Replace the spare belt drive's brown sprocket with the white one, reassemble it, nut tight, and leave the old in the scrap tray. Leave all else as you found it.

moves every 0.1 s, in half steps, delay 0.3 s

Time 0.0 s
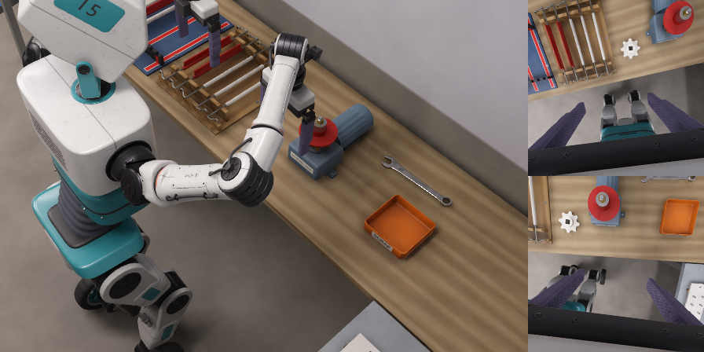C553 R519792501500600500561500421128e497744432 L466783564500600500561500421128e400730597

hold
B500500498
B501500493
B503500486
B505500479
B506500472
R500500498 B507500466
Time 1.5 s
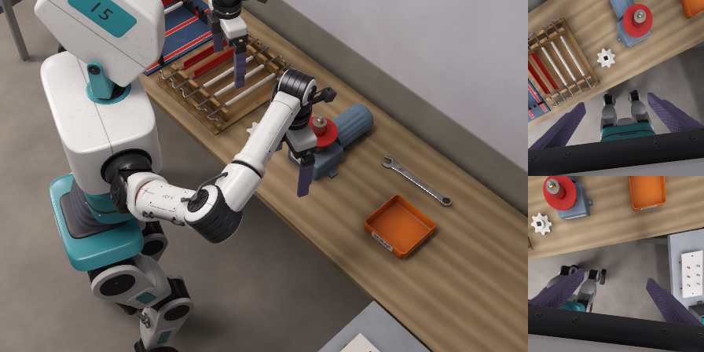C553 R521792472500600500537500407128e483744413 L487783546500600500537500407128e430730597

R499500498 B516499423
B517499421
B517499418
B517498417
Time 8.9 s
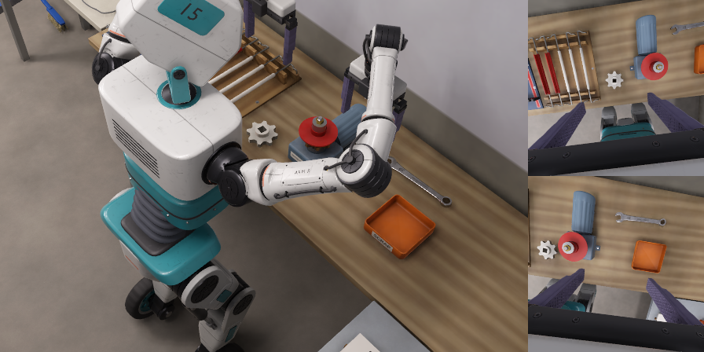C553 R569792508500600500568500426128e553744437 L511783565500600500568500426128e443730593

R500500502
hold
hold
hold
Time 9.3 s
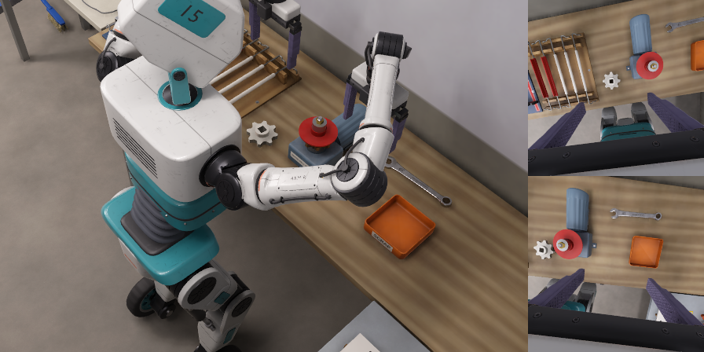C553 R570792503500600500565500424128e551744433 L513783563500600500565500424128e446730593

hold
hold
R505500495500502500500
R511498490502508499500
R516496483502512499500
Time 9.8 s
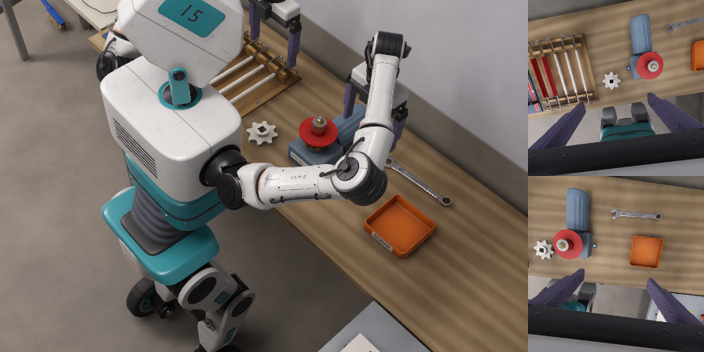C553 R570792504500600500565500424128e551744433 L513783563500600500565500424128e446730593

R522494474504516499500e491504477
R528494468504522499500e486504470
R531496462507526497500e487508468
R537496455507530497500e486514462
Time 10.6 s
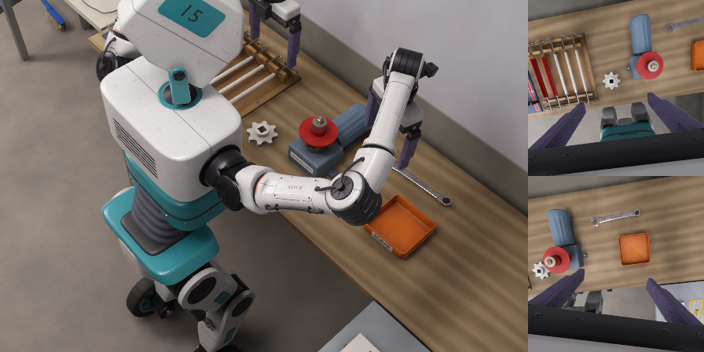C553 R580790492502600507542505409128e548747424 L513783563500600500565500424128e446730593

R538522435511542507500e486540456
R535530436512542509500e489546458
R532538442512540511500e494552464
R528548449511538513500e495556468
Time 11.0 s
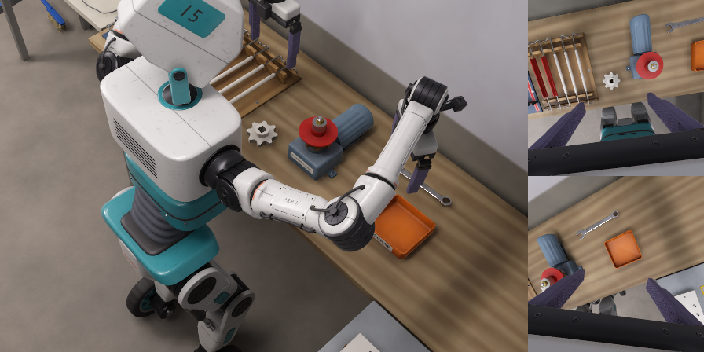C553 R588793478502599515513515402128e545753414 L513783563500600500565500424128e446730593

R526556459511538515500e500558475
R523562471512536517500e506562483
R518568484510532519500
R517572498508528520500e516564500
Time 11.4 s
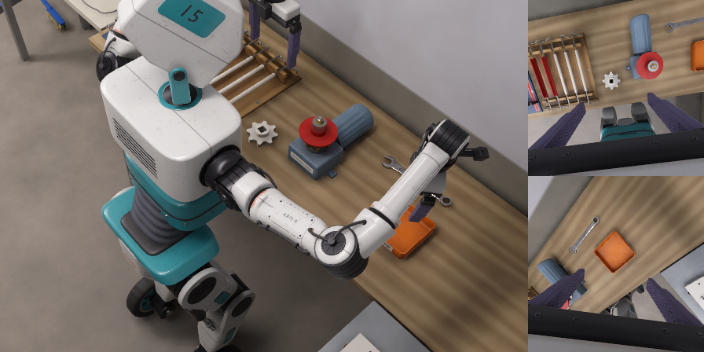C553 R595802466499597525482524405128e543765406 L513783563500600500565500424128e446730593

R514572511505524522500e521560509
R510572527503522521500
R507568539502518519500e529554525 Le500500500
R507560551500514516500e534546532
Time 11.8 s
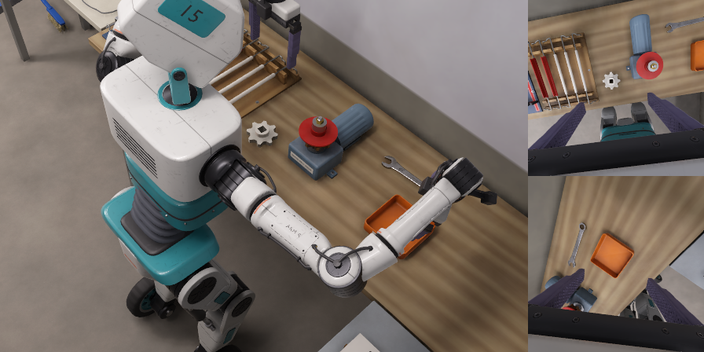C553 R599817464492594534456527414128e545780403 L513783563500600500565500424128e446730593

R506550561496512516500e538536542
R505546565493508513500e537526546
R505534567490506508500e539516552
R505526567488506506500e537508554
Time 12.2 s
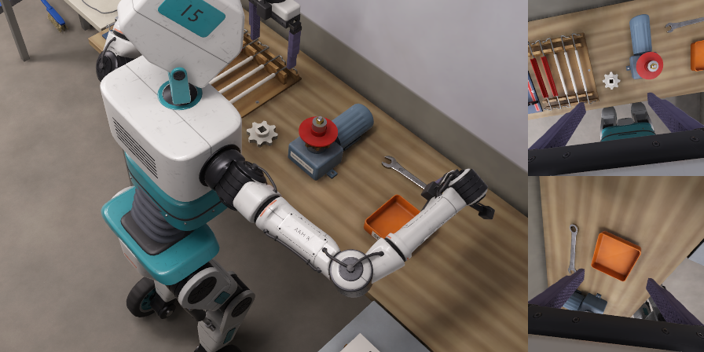C553 R601831473482591536442520421128e552792409 L513783563500600500565500424128e446730593

R505518565487504503500e534498555
R506510561486504499500e530494554
R508504555484504496500e527484551
R509498549485504494500e525478551
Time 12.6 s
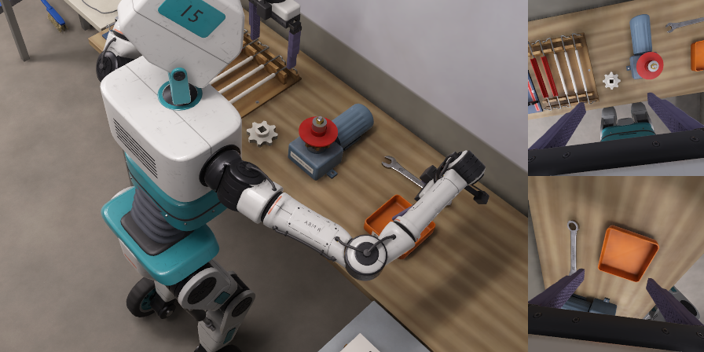C553 R602839488478593530437510423128e560796420 L513783563500600500565500424128e446730593

R512490544484504490500e522474548
R514488538484504488500e517472543
R515484532486504489500e513470540 Le500498502
R514482526486504489500e508468535
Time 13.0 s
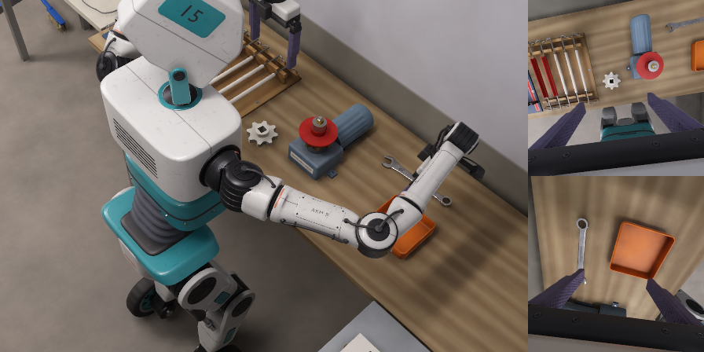C553 R604839500481596519435502424128e567793432 L513783563500600500565500424128e446730593

R516480520487504487500e507470532
R514480518489504487500e503472523
R511480513492504490500e503476521
R510484509494504490500e504480519
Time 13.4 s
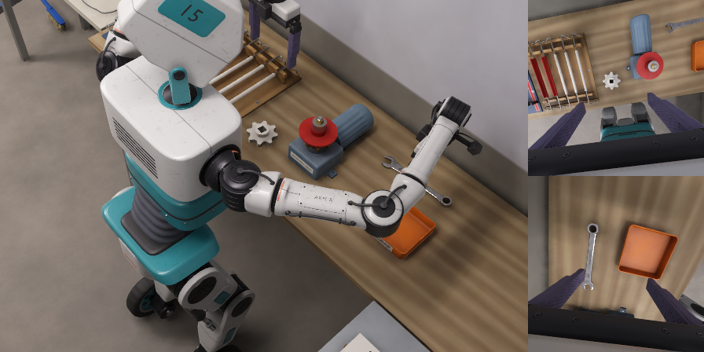C553 R608835506490599508433499426128e570786442 L513783563500600500565500424128e446730593

R509488506494504492500e501484515
R507490506495502495500
R503494503
hold
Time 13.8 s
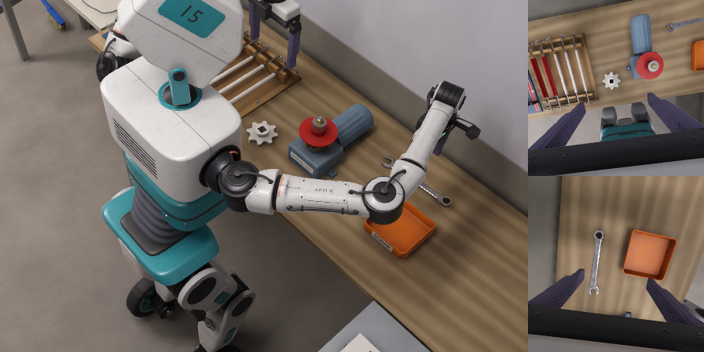C553 R610831509498600501430500428128e570781447 L513783563500600500565500424128e446730593

hold
hold
R511516507500500500483 L507516504496500499488
R523534516500502500460 L519534506493498496464
R539554528500502500460 L530554513489496493500
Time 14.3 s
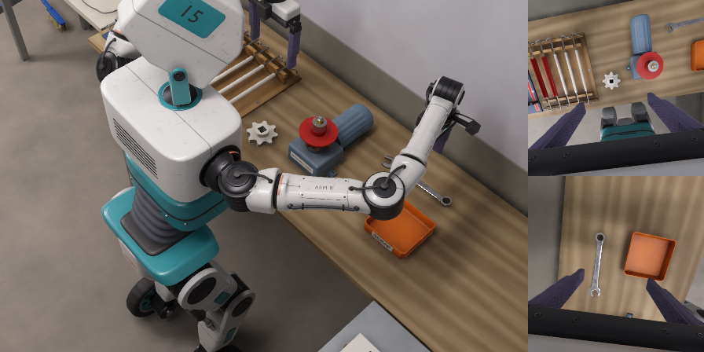C553 R611830509500600500430500429128e570779448 L513783563500600500565500424128e446730593

R550566534500500498460 L538568515485496492460e506532536
R548572532500500498460 L543578516482496490460e509538541
R539568526500500498474 L545580517482494490460e509544541
R523556516 L543576516484494490460e510546537
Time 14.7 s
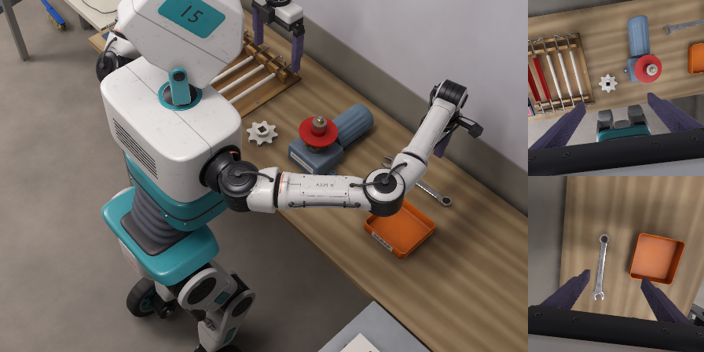C553 R616837513499600500429500429094e571781454 L517790564503600495566495425128e447734597

R509540506 L538566513486496491460e509544531
R502520500 L529550509489496493460e505534524
L517532506493498494469e503522515
L509514504
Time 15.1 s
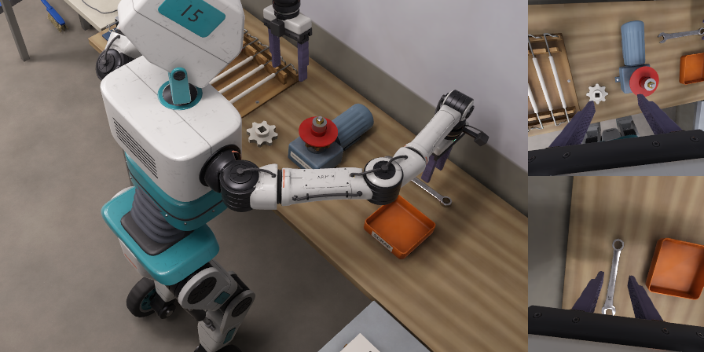C553 R624851518500600500430500429050e572787464 L526807568510598482568480430087e449743606

hold
hold
hold
R500520502
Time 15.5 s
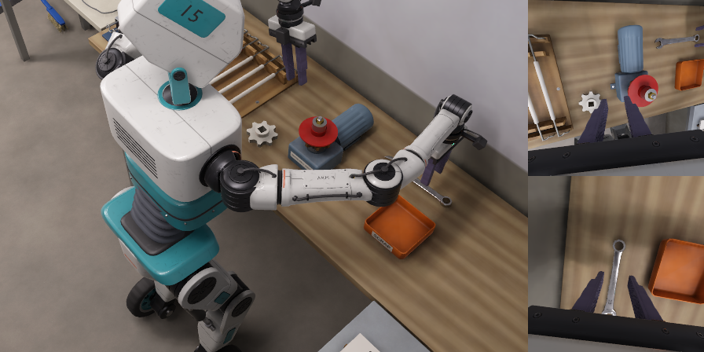C553 R624854518500600500430500429050e572788463 L531815569514596477568473432034e450749609

R501540504
R501556504500502502500
R499562504
R500550502
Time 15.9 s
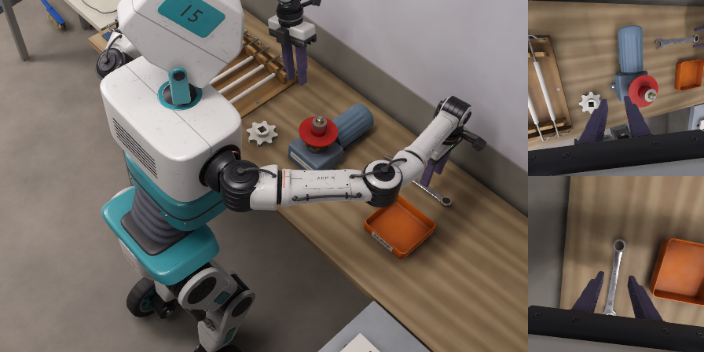C553 R624857518501600500429500429050e572788463 L531815569514596477568473432034e450749609

R500532500
R500516500
hold
hold
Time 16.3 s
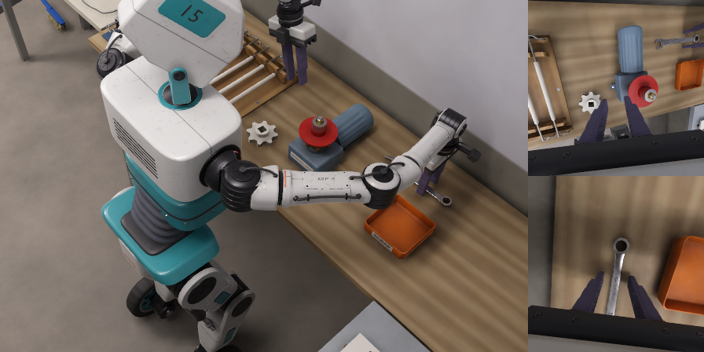C553 R624868519499600500429499430050e572794466 L531815569514596477568474432034e450749609

hold
R500500500500500500460
R500500500500500500460
R500500500500500500460
R500500500500500500460
R500500500500500500480
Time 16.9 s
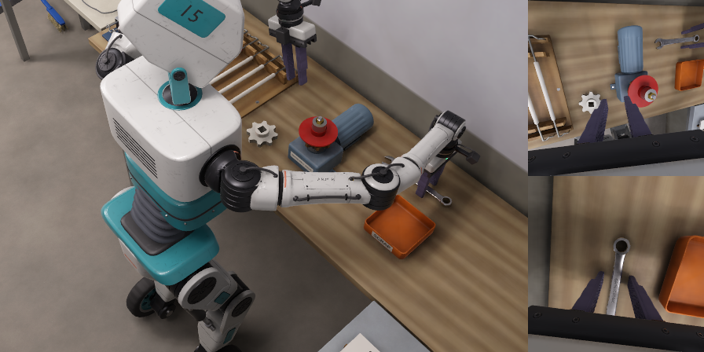C553 R624869519500600500429500430050e572795466 L531815569514596477568474432034e450749609

hold
R500488500
R500470500
R500446500
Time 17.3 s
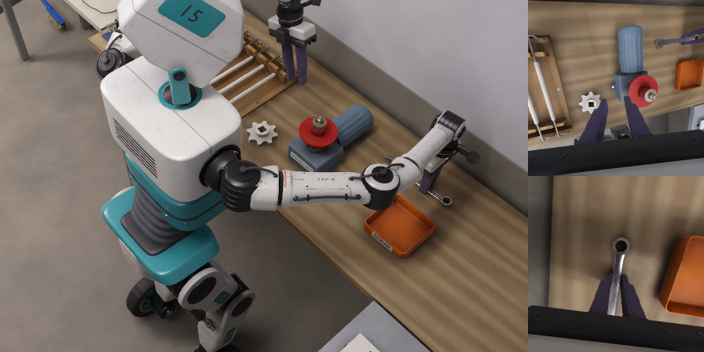C553 R624869519500600500429500430019e572795466 L531815569514596477568474432034e450749609

R500420500
R501406502502496500500
R505400505502494500500
R501400506500492500500
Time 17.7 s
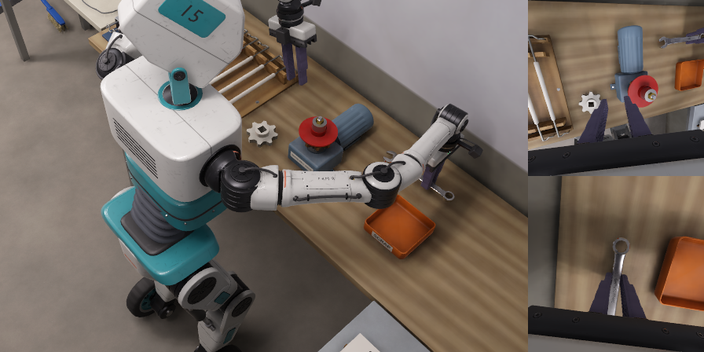C553 R624861519500600500429500430019e572792465 L531815569514596477568474432034e450749609

R490400508500490500500
R468412507500490500500
R437434506500488502500
R415460503500488502500
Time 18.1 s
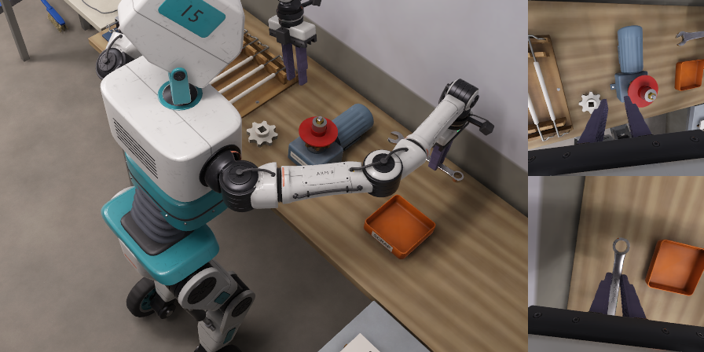C553 R624839520500600501433500426019e572783466 L531815569514596477568474432034e450749609

R403480500500490502500
R402492500500490502500e497496452
R403496502500490502500
R413498502
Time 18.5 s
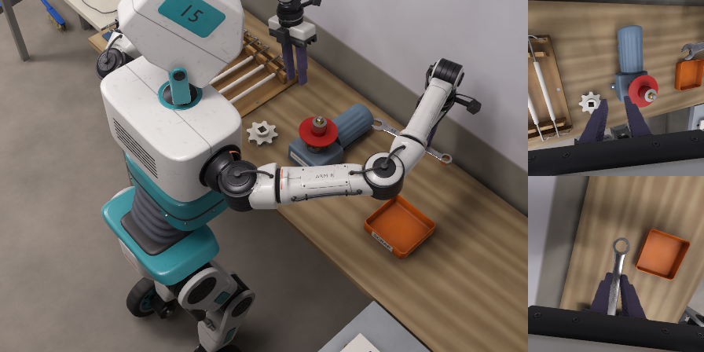C553 R610827521501600500439501421019e571777460 L531815569514596477568473432034e450749609

R431500504501496504500
R449502509
R461502509
R473502508
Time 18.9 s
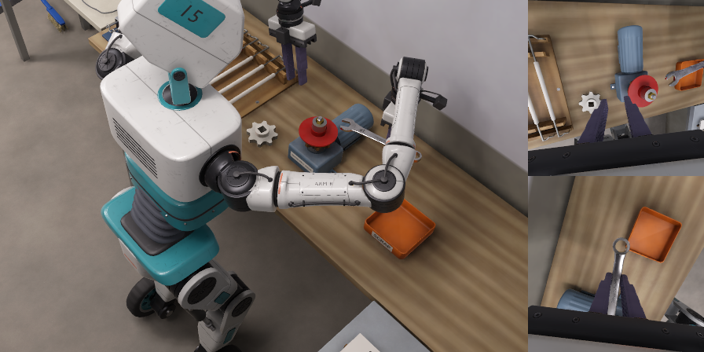C553 R590826521501600500444501417019e571777452 L531815569514596477568473432034e450749609

hold
R498500501
hold
hold
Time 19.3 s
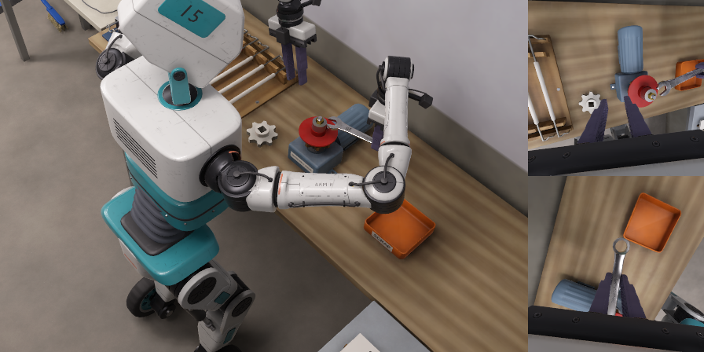C553 R583826523500600500445500417019e571777451 L531815569514596477568473432034e450749609

R498498501
R495500505
R492500506500498498500
R490500506
R490500506500500500500
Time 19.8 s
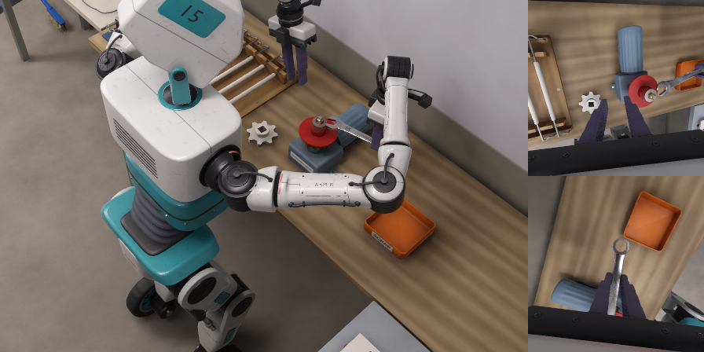C553 R583826523499600500445500417019e571777451 L531815569514596477568474432034e450749609

R488500506
R489500504
R489498504
R487498503
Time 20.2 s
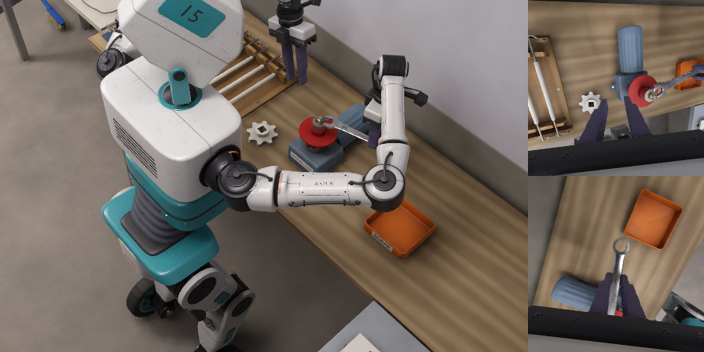C553 R581827525500600500445500416019e571777452 L531815569514596477568474432034e450749609

R484500507
R486500505
R489500504
R491500502
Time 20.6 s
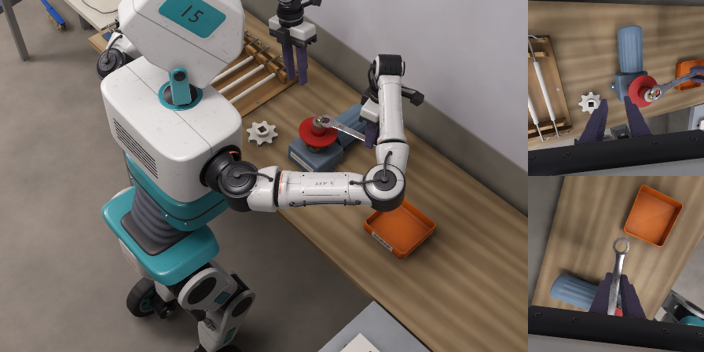C553 R578827525500600500445500416019e571777453 L531815569514596477568474432034e450749609

R489498504
R491498502
hold
hold
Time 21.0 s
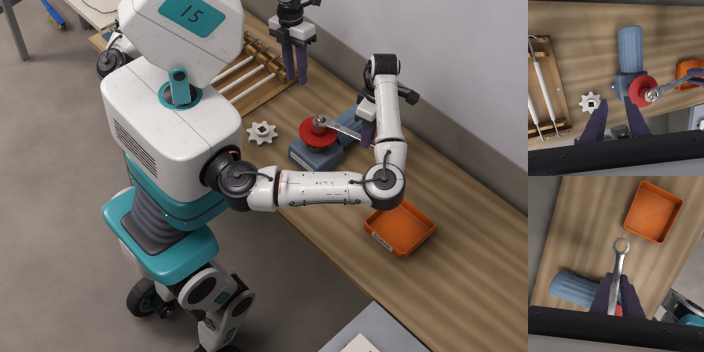C553 R576827526500600500445500416019e571777453 L531815569514596477568474432034e450749609

R507500514500488500500
R514500528500474500500
R517500543500460500500
R518498556502452499500
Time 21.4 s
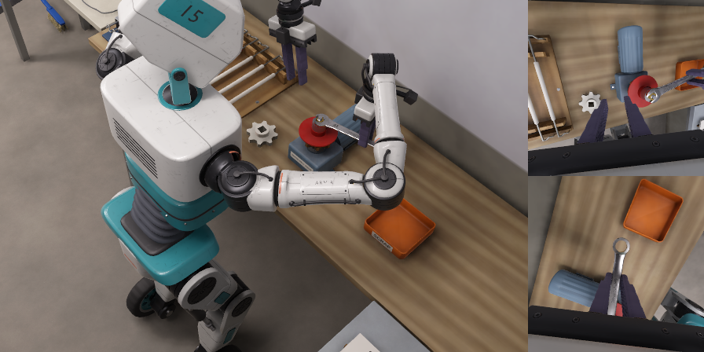C553 R575827526500600500446500416019e571777453 L531815569514596477568474432034e450749609

R515498561502448499500
R508498561502448499500
R502500562502450499500
R497500559502452500500
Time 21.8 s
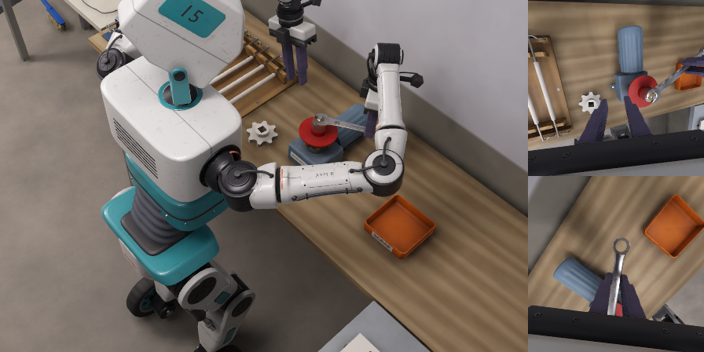C553 R579827536500600500475500403019e571777462 L531815569514596477568474432034e450749609

R495500548502462500500
R494498534502474499500
R496498518502488499500
hold
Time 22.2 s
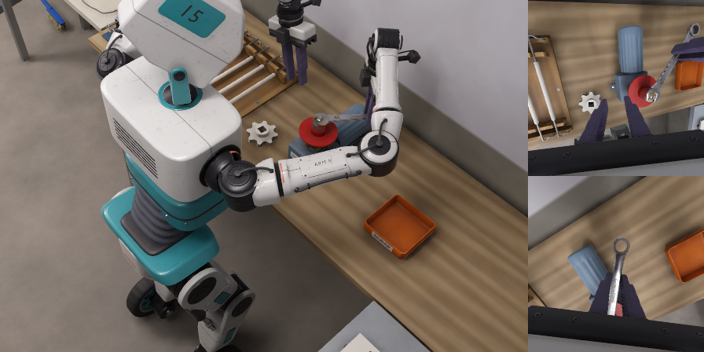C553 R580827549499600500512500401019e570777475 L531815569514596477568474432034e450749609

hold
R504500499500504500500
R513500497500508500500
R527500506
R543498516500504500500
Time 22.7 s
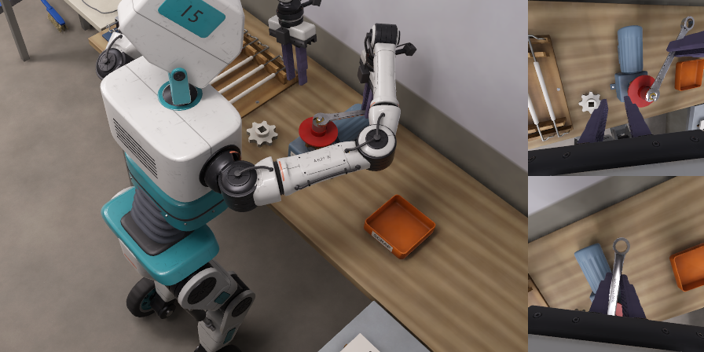C553 R579827552500600500520500402019e569776479 L531815569514596477568474432034e450749609

R564500517500506500500
R578500508500512498500 L500500500500502500500
R585502479500524498500 L501500494500514502500
R585504452500536498500 L502500490501528502500
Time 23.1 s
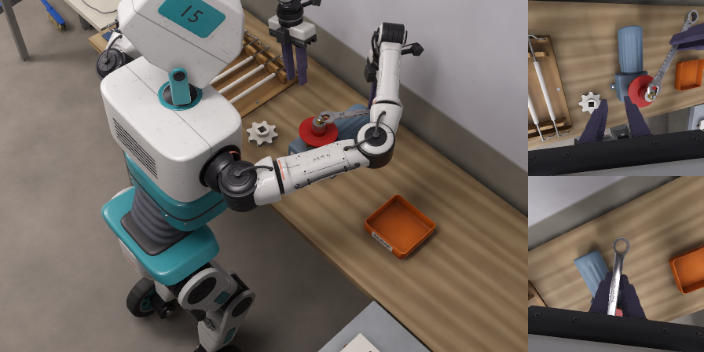C553 R585827553500600500517500401019e568776482 L531815569514596477568474432034e450749609

R583506435500544500500 L506500485506546501500
R578508430500546500500 L506498481508560502500e545510476
R576508427500548500500 L506498481508568502500e548510470
R573514425500550500500 L508498481508572500500e547512468
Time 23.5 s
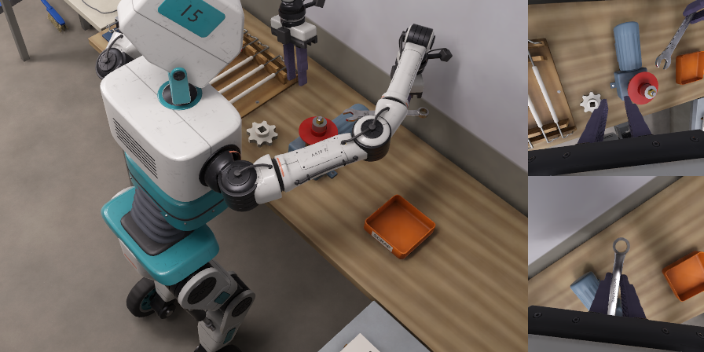C553 R603828550500600500499500400019e567776485 L531815568511596476561474425034e452750609

R562530428500552500500 L508498481508572500500e545512465
R549548431500550500500 L508498481509572498500e541510466
R525570444500542500500 L511498480507574496500e537506465
R505586462500534500500 L512498482507574496500e532506466
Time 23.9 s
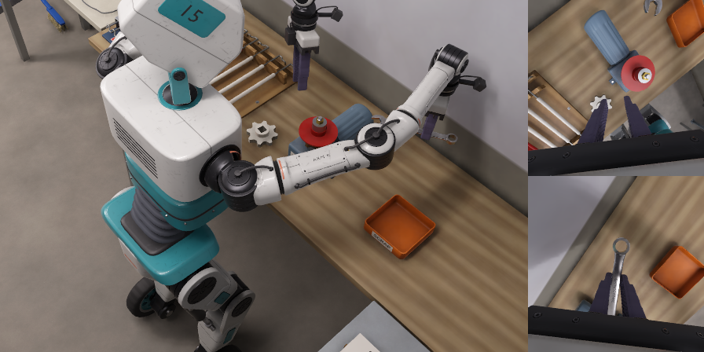C553 R620830534500600500463500407019e569777480 L533814564499598479517480404034e462753603

R491596475500524500500 L512498482507572496500e528506468
R489598485500516500500 L512498482506572493500e523504472
R492590492500510500500 L512498482506572493500e518502475
R497574497 L513498480504572493500e515502479
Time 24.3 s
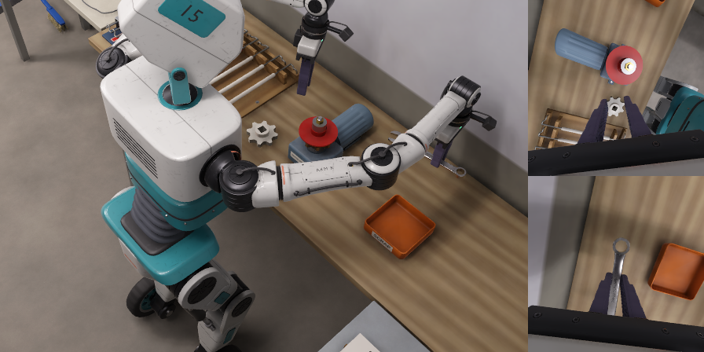C553 R626845521500600500435500424019e572784470 L535814560491599488463486408034e471755595

R498552501 L515500481502572492500e512504482
R500532502 L517500479502574490497e509504486
R500514500 L518502475500572490500e511506488
L519506472500568492500e513510489
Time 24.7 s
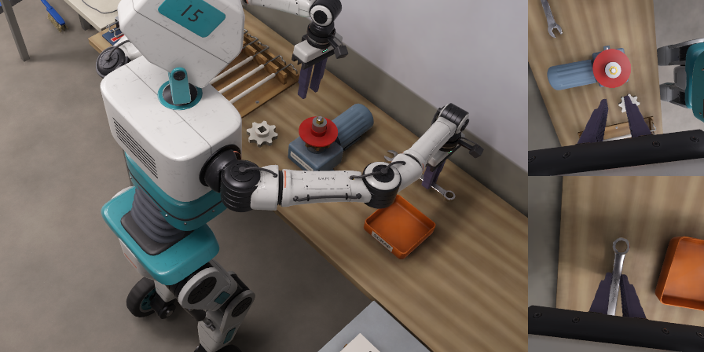C553 R625865519500600500428500430019e572793465 L538813556492600497420492441034e475755589

L520518468499554494500e516514485
L521528464499536496500
L519528470499518498500
L514524476
